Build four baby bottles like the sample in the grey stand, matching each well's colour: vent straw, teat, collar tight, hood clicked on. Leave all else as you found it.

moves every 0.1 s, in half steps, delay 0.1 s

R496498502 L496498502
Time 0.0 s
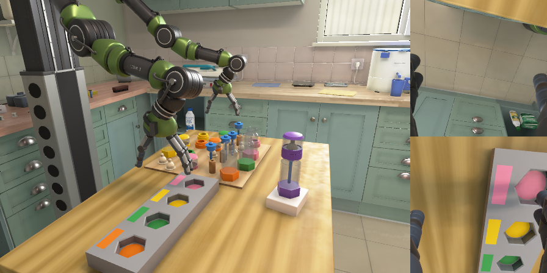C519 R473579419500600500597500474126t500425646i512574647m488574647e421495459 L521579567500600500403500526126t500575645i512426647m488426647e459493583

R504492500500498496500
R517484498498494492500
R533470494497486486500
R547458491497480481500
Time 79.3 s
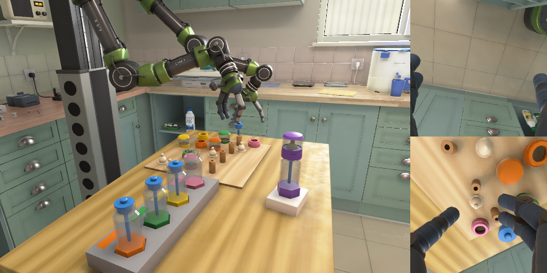C519 R526564487499600500439500579045t500468645i512531647m488531646e430527502 L553591576500600500403500526126t500575645i512426647m488426647e492505593

R543516601501478497500
R532514580501482497500
R523514558502488499500
R512510532502492499500
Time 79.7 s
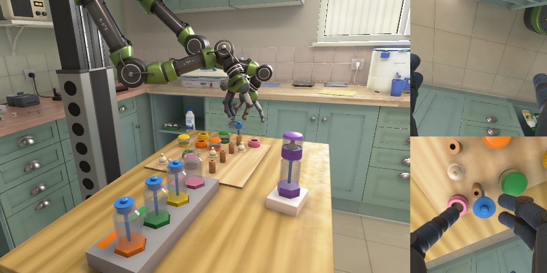C519 R534567504500600500429500570045t500468645i512531647m488531646e436525507 L553592577500600500403500526126t500575645i512426647m488426647e492505593

hold
hold
R497498499500500500500
R497498499
hold
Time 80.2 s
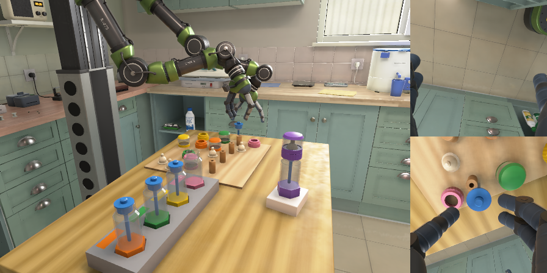C519 R535568506500600500427500569045t500468645i512531647m488531646e436525508 L553592576500600500403500526126t500575645i512426647m488426647e492505593

R497504499
R497514499
R496524497
R496530497
R496530497
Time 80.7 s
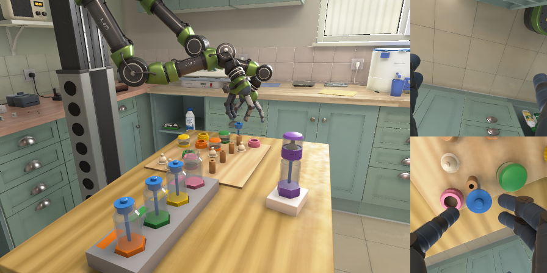C519 R534570506500600500428500569045t500468645i512531647m488531646e436525508 L553592577500600500403500526126t500575645i512426647m488426647e492505593

R497526499
R497518499t500505500i500495500m500495500
R498512501
Rt500505500i500495500m500495500
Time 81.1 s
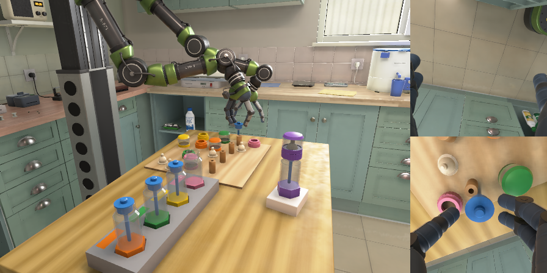C519 R534575506500600500427500569041t500471645i512529647m488529646e436525508 L553592576500600500403500526126t500575645i512426647m488426647e492505593

Rt500505500i500495500m500495500
Rt500505500i500495500m500495500
Rt500505500i500495500m500495500
R497498499t500499500i500499500m500495500
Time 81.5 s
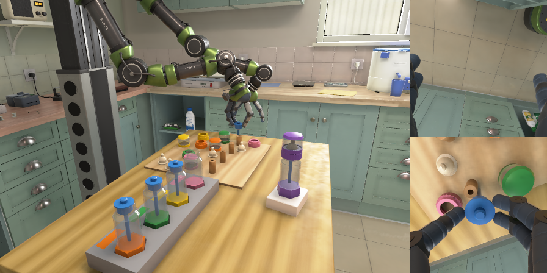C519 R534575506500600500428500569030t500476646i512523647m488523647e435525508 L553592577500600500403500526126t500575645i512426647m488426647e492505593

Rt500503499i500497499m500499499
Rt500506498i500495498m500497499
Rt500511497i500493498m500495498
Rt500509497
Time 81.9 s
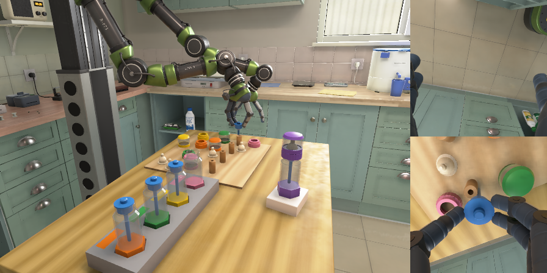C519 R534575506500600500427500569029t500476645i512522647m488522646e435525508 L553592577500600500403500526126t500575645i512426647m488426647e492505593

R496500497m500494498
Ri500493498
hold
hold
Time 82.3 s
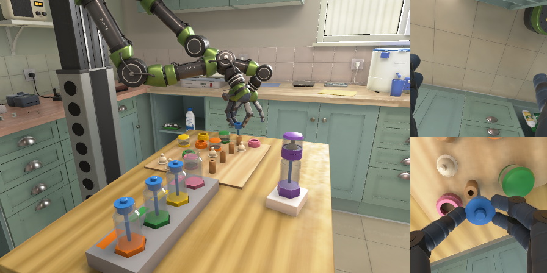C519 R534576506500600500428500569027t500478645i512522647m488522646e435525508 L553592577500600500403500526126t500575645i512426647m488426647e492505593

R497486499
R497472499
R497450499
R495436496500502500500
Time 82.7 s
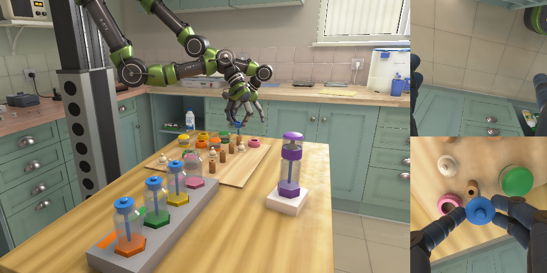C519 R534573505500600500428500569027t500478645i512522647m488522646e435525508 L553592576500600500403500526126t500575645i512426647m488426647e492505593

R491428482500504500500
R482430462500508500500
R470440432500514500500
R457452408500520500500
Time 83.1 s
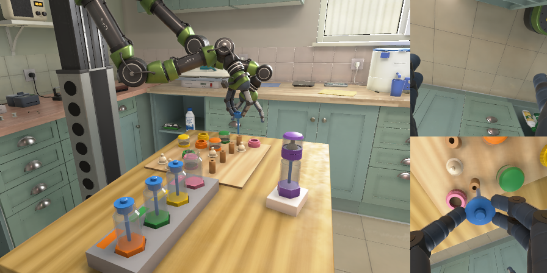C519 R533563503500600500429500570027t500478645i512522647m488522646e436525507 L553592577500600500403500526126t500575645i512426647m488426647e492505593

R447462388501524502500
R442468379501528502500
R442470375501530502500
R441472373500532500500
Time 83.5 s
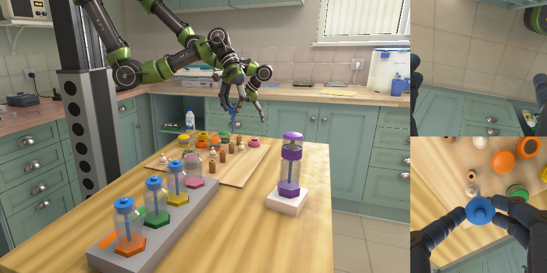C519 R524555483500600501441499580027t500478645i512522647m488522646e431527501 L553591576500600500403500526126t500575645i512426647m488426647e492505593

R441472373498532501500
R441472373498532501500
R442470375499532503500
R441470373501532502500
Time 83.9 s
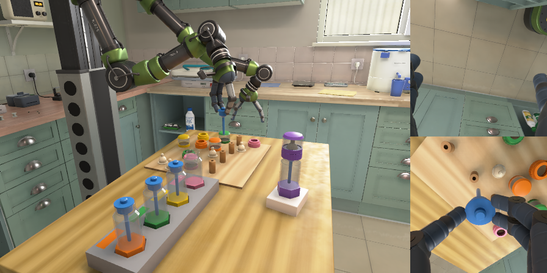C519 R516551464500600501455499589027t500478645i512522647m488522646e429527497 L553591576500600500403500526126t500575645i512426647m488426647e492505593

R441470373500532500500
R441472373500532500500
R440472376500532500500
R441472377500530500500
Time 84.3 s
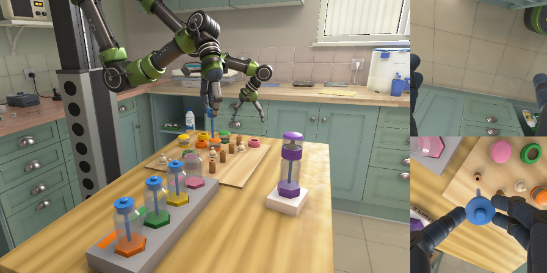C519 R506546442500600502472498596027t500478645i512522647m488522646e429527490 L553591576500600500403500526126t500575645i512426647m488426647e492505593

R446474386498528501500
R452480399498524501500
R462490423498518501500
R472498445500514500500
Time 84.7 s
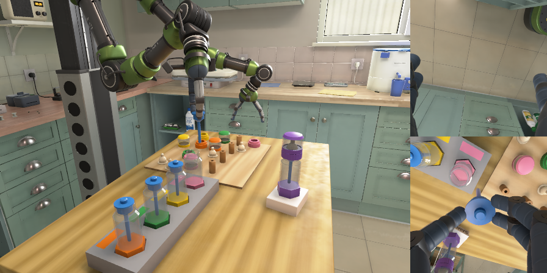C519 R497542422500600502489498599027t500478645i512522647m488522646e431524482 L553591576500600500403500526126t500575645i512426647m488426647e492505593

R483500468
hold
hold
R498498501498500501500
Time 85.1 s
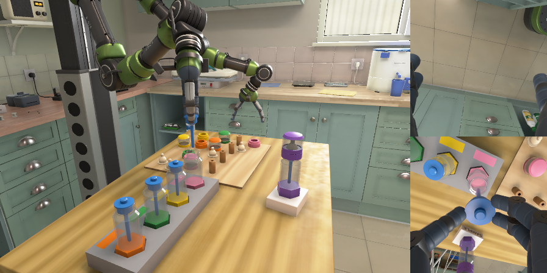C519 R494542414500600503495497600027t500478645i512522647m488522646e431523478 L553591576500600500403500526126t500575645i512426647m488426647e492505593

hold
hold
R499512503501500502500
R499526503
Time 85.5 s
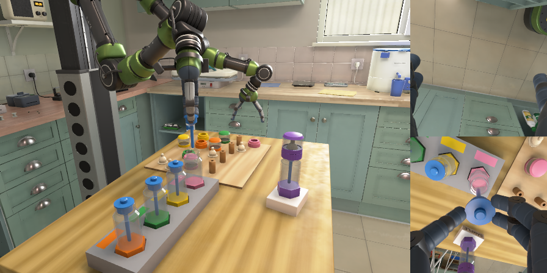C519 R494542414500600502495498600027t500478645i512522647m488522646e431523479 L553591576500600500403500526126t500575645i512426647m488426647e492505593

R497546504
R496560502501500502500
R498568501
R498572501
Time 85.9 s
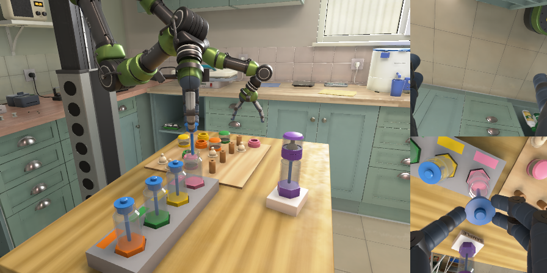C519 R494549414499600503495497600027t500478645i512522647m488522646e430524480 L553591576500600500403500526126t500575645i512426647m488426647e492505593

R499566503
R497554504
R498540501
R496530502
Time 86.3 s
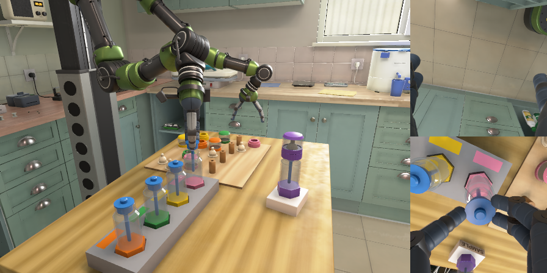C519 R494560414498600503495497600027t500478645i512522647m488522646e427526482 L553591576500600500403500526126t500575645i512426647m488426647e492505593

R498520501
R498514501
hold
hold
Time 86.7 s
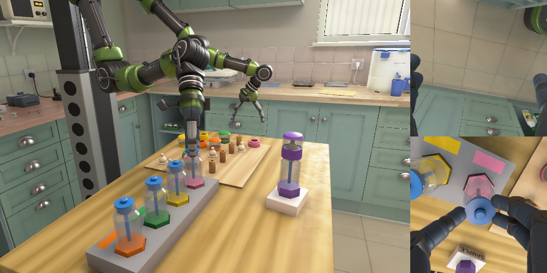C519 R494565414498600503495497600027t500478645i512522647m488522646e427526482 L553591576500600500403500526126t500575645i512426647m488426647e492505593

hold
R498500501t500503499i500496499m500497499
R498498501t500501500i500500501m500500501
Rt500499500i500502500m500502500
